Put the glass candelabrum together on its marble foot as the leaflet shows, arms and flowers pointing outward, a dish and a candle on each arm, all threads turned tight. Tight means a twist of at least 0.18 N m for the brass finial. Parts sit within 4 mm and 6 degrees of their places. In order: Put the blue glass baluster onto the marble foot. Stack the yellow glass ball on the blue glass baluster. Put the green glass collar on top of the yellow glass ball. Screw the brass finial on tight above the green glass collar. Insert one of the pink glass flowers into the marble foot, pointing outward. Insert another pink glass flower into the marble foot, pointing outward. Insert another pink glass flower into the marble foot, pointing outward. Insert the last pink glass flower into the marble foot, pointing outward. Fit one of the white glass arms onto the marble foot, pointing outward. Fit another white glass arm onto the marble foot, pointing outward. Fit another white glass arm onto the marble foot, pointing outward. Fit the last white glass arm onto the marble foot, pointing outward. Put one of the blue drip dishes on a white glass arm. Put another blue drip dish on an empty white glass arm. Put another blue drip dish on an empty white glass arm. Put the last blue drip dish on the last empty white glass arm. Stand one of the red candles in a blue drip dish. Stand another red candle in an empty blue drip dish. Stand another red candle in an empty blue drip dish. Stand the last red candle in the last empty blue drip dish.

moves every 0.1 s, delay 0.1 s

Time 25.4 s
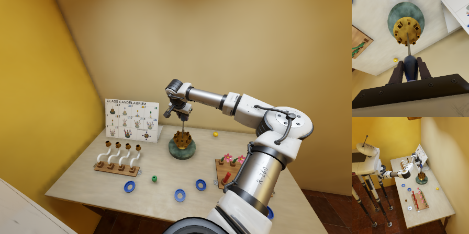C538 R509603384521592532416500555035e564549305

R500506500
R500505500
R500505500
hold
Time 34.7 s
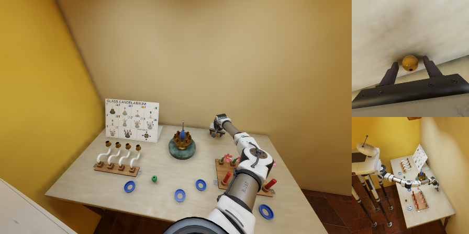C538 R578670413513594532407500537065e567593307

hold
R500500500500500500460
R500500500500500500460
R500500500500500500460
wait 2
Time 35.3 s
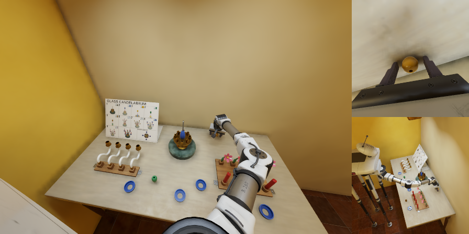C538 R578670413513594532407500537060e567594307

R500500500500500500460
R500500500500500500461
hold
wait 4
R499491500
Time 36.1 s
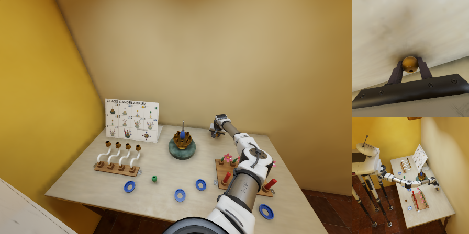C538 R578670413513594532407500537037e567594307

R497480499500499500500
R490469494500496500500
R482462489500492500500
R472457485500487501500
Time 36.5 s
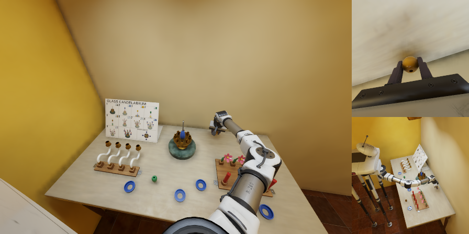C538 R575661411512594533406500533037e570590304

R464455481500484501500
R460454478500482500500
R459454478499482500500
R459454477499482500500
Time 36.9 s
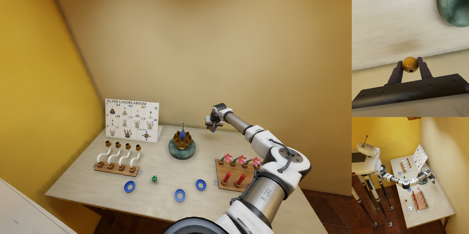C538 R560642404504594535401500511037e577579296

R458454477499481501500
R457454477500481501500
R457455477500481500500
R457456477499481500500
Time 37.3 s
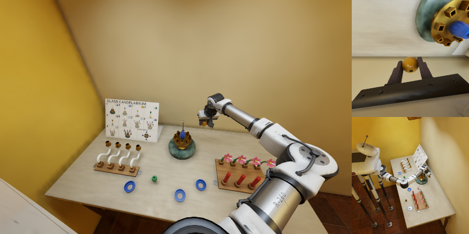C538 R541622394495594535401500484037e580569291

R457457478499481500500
R458459478500482500500
R459464479500483501500
R464473482500485501500
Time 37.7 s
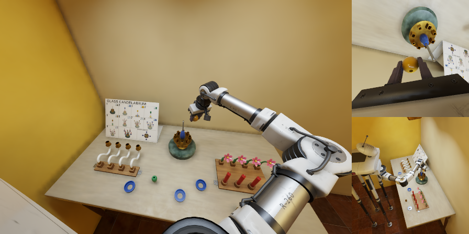C538 R524604385486594532409501458037e579560290

R470485486500487500500e496499506
R481499491500492500500
R490509496499496500500
R496508499
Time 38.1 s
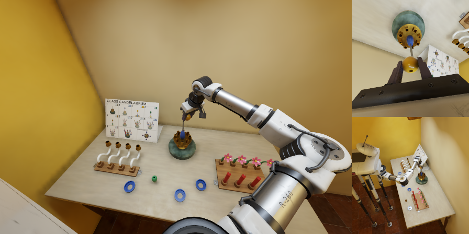C538 R513600379482594529417501445037e578559291

hold
hold
hold
R496501506
R492503512
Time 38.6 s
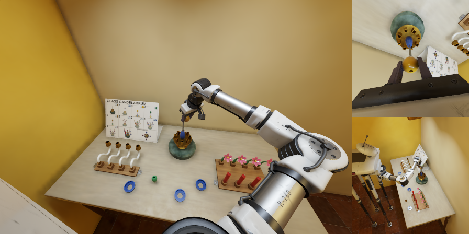C538 R512602379481594528417500444037e578560292

R492505512
R494506510
hold
hold
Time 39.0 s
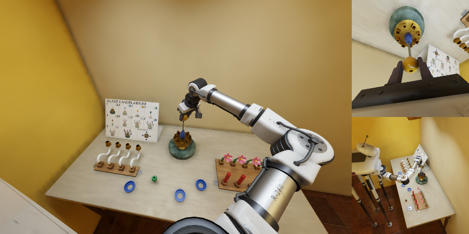C538 R509604384481594528417500444037e575560296

R500500500
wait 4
R499501500
R499504500
R500506500
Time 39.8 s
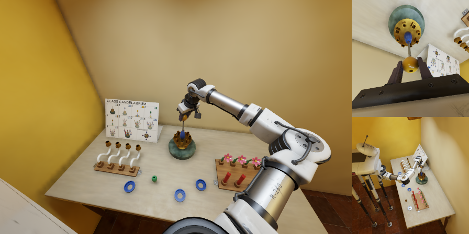C538 R509604384481594528417500444037e575561297

R500506500
R500505500
R500505500
R500504500
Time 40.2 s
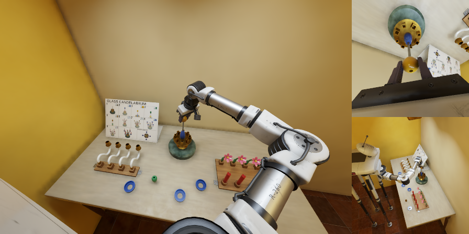C538 R509607384481594528417500444037e575562297

R500500500
hold
hold
hold
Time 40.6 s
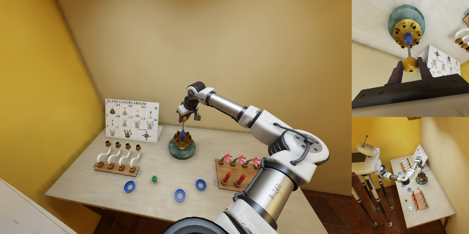C538 R509607384481594528417500444037e575562297

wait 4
R500501501
hold
hold
hold
R499501500
hold
R500501499
hold
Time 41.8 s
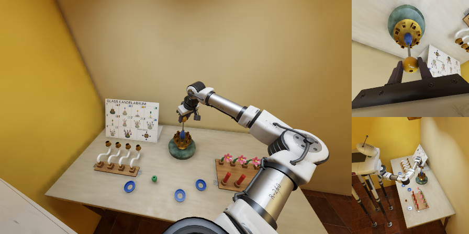C538 R508607384481594529417501444037e575562297

R501501500
hold
R501500501
R500501501
hold
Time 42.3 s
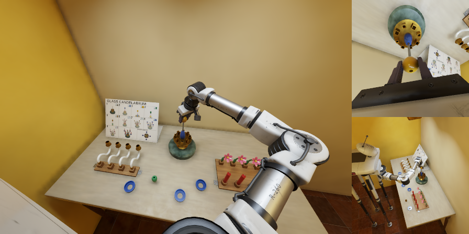C538 R509607384481594528417500444037e575562297

R500501501
R500501500
hold
hold
hold
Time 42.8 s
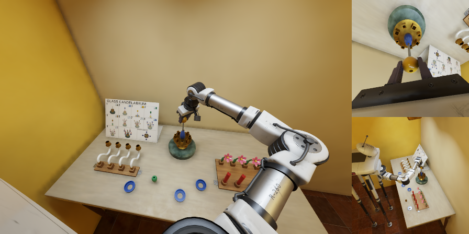C538 R509608384481594528417500444037e575562297

R500503500
R500510500
R500517500
R500521500
R500522500
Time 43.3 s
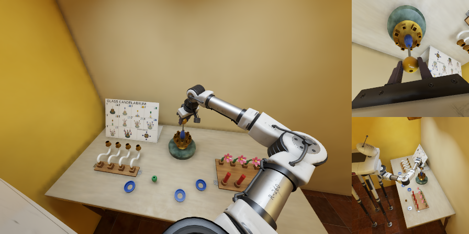C538 R509612384481594528417500444037e575564297

R500523500
R499522501
R500520500
R500516500
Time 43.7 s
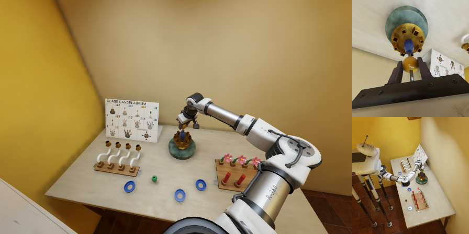C538 R509622384481594528417500444037e576569297

R500512500
R499507500
hold
hold
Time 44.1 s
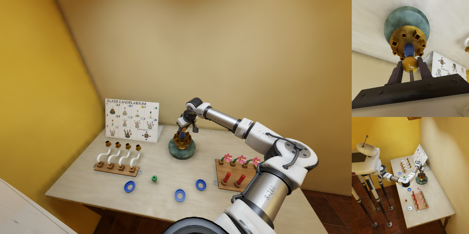C538 R509627384481594528417501444037e576571297

hold
R500500500500500500514
hold
hold
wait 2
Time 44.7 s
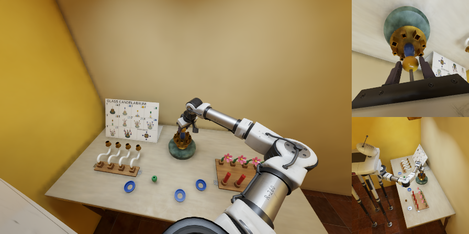C538 R509627384481594528417501444051e576571297

hold
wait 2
R501491499
R502480498
R502467497
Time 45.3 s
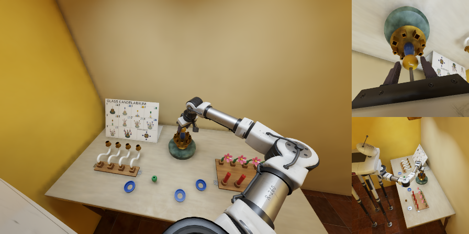C538 R509625384481594528417501444051e576571297

R502459496
R502452493500498500500
R499453487501496500503
R488474471501488500500
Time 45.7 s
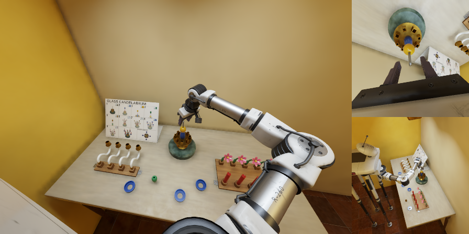C538 R510606382481594529418501443051e577563295

R476500456501480499500
R469519452500475499500
R466529454500474500500
R466536457500474500500
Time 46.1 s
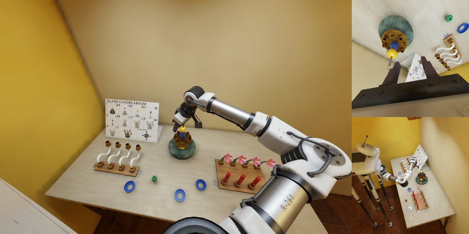C538 R499607364475594523438503421054e580562290

R467538459499475500500
R467539461499475501500
R467540462499475501500
R468540462499475501500
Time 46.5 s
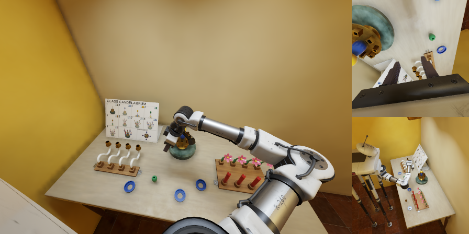C538 R485624347468594512471502404054e580572291

R468540463499475501500e490527515
R471540465499477500500e488527516
R474539469499480500500e487523516
R480534476499484500500e489517513
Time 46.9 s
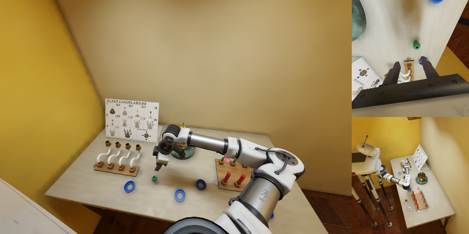C538 R472642332466594499506501400054e576584297

R487530484500489500500e490518509
R493524492500494500500e496512504
R497518496e498510501
R499509499e499506500
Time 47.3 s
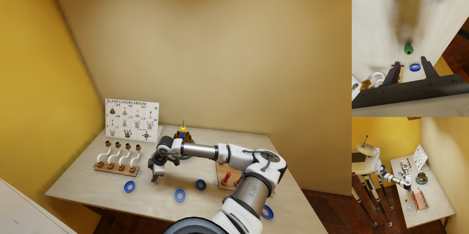C538 R466654326466594493521501402054e572590301

R500503500e500501500
hold
hold
R501508501
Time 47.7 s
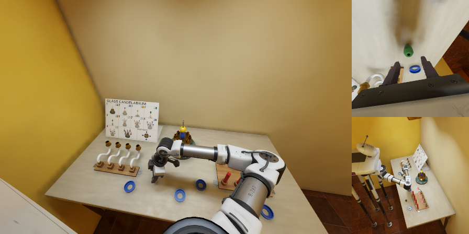C538 R466655326466594493521500402054e572591302

R501517502
R501522502
R501522501
R500518500
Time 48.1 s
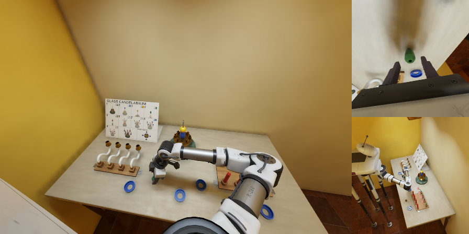C538 R467662326466594493521500402054e571594301

R500512500
R500506500
hold
hold
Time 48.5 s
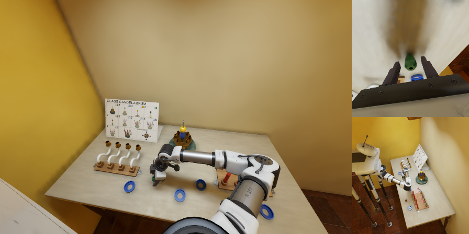C538 R467667326466594493520500402054e571597301

R500500500500500500460
R500500500500500500460
R500500500500500500460
hold
R500500500500500500461
hold
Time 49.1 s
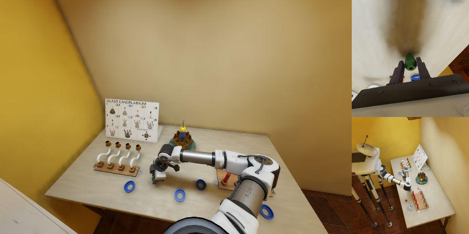C538 R467667326466594493520500402027e571597301

hold
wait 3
R501490501
R503480503
R508470509
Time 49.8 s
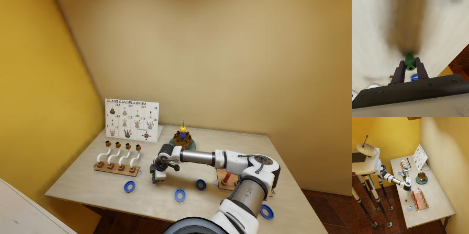C538 R467665327466594493520500402027e571596301

R513463517
R520458526
R525456532e509480492
R528454535
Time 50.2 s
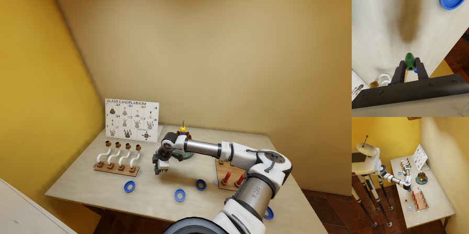C538 R473650333466594493520501402027e574587299

R529454536
R529455537499500500500
R529456537
R529456537
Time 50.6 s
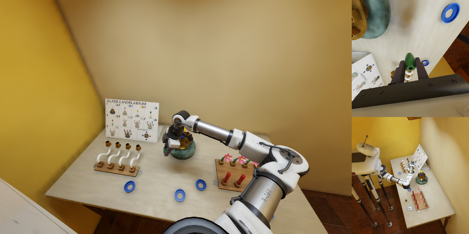C538 R485630348466594493520500402027e576579297

R529456538
R529456539
R529458539
R529461538
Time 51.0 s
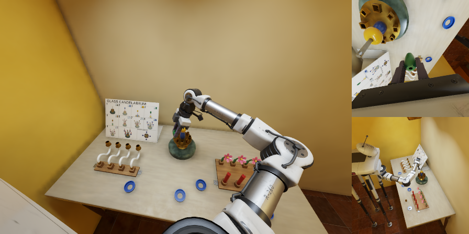C538 R498611365466594492520499402027e574570300

R527466537501500500500
R524476533
R519487527501500499500
R512500517
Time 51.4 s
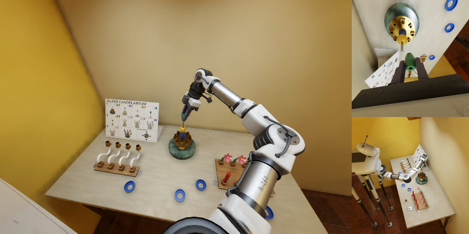C538 R509596380465593493521500402027e568563305

R506510509
R503510504
R501504501
hold
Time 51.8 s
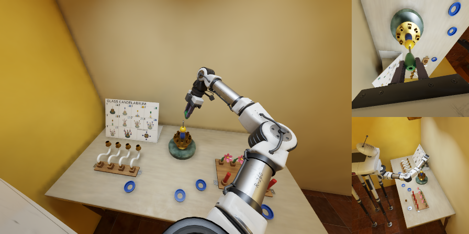C538 R513598385466594493521500402027e566564307

hold
R493501498
R488503497
R488505497
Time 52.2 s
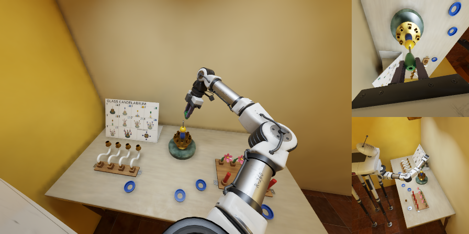C538 R512598384466594493521500402027e566564307

R491505497
hold
R499501500
hold
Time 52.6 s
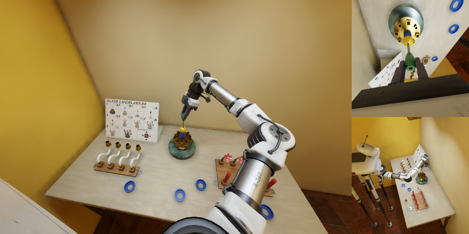C538 R508600383466594493521500402027e566565308

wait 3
R500501500
R500503500
R500504500
R500505500
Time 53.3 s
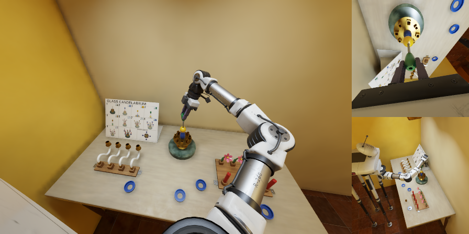C538 R508601383466594493521500402027e566565308

R500506500
R500506500
R500506500
R500504500
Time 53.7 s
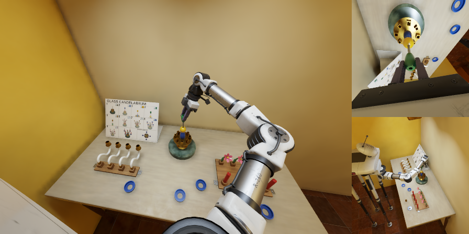C538 R508603383466594493521500402027e567567308

hold
hold
R500501500
R500508500
R500516499
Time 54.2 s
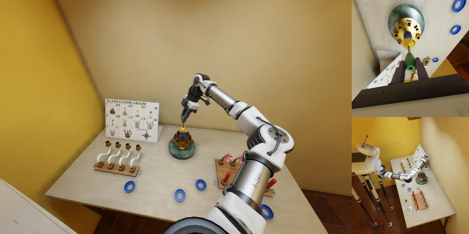C538 R508604383466594493521500402027e567567308

R500519500
R500519500
R500515500
R500510500
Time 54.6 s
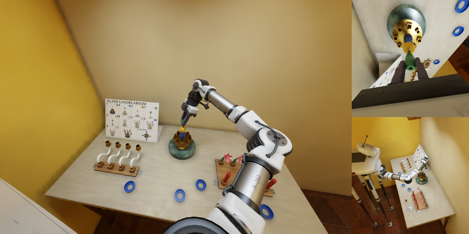C538 R508612383466594493521500402027e568571307

R500504500
hold
hold
R500500500500500500518
hold
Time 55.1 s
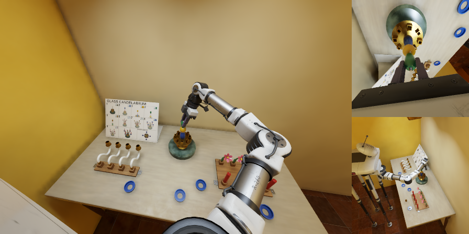C538 R508615383466594493521500402027e568572307

hold
hold
hold
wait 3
R501490500
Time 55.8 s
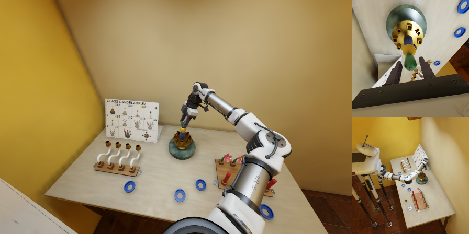C538 R508615383466594493521500402045e568572307

R503479500
R508470495501499499500
R516469486501497498510
R528480471503494497500
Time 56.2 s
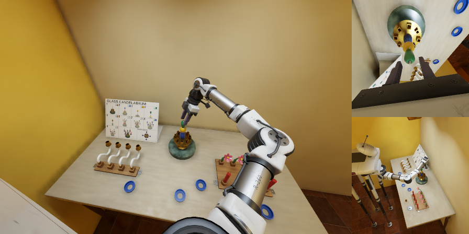C538 R510607383467594493521501402045e568568306

R537497457504490496500
R539510449504488496500
R538518447502488495500
R536524448502488495500
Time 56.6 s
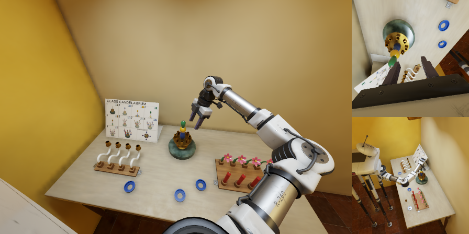C538 R523604366472596495533505406055e580567291

R534528448502487495500
R533530448501487495500
R532530448501488495500
R531530449502488495500
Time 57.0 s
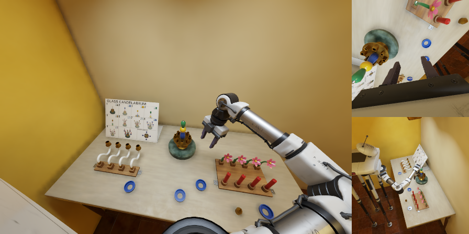C538 R538615344481598494550504414055e590573269

R531531449502487495500
R530531449502487495500
R530532450502488495500
R530532451502488495500
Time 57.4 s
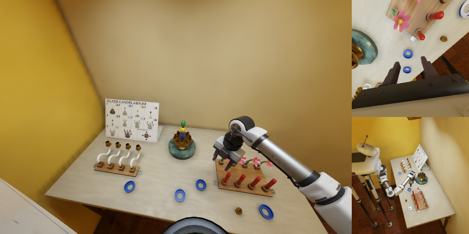C538 R551628322490599495566503424055e593581243

R529532452503488496500
R528532454503489496500
R526532458503490496500
R520530467502492497500
